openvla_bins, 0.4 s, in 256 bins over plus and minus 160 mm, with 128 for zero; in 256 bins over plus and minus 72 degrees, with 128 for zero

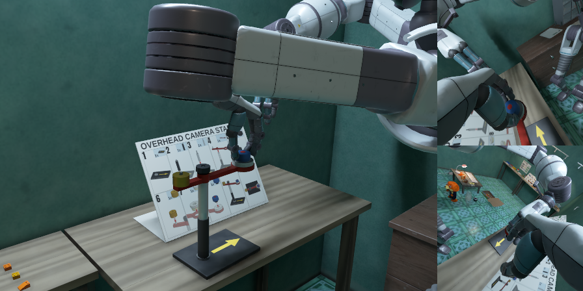R 146 -90 1209, -1 95 31, -43 27 -86, 60, tips 21 18 153, 34 98 155, 9 98 154. L 67 12 1095, -1 95 30, -71 21 -67, 38, tips 21 -26 153, 34 -83 155, 9 -85 155. Camera 627, 1 -95 -31

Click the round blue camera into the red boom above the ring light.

128 128 128 128 128 128 128 128 128 128 128 128 128 128 128 128 127 124 126 128 128 128 97 128 126 128 128 125 128 128 126 128
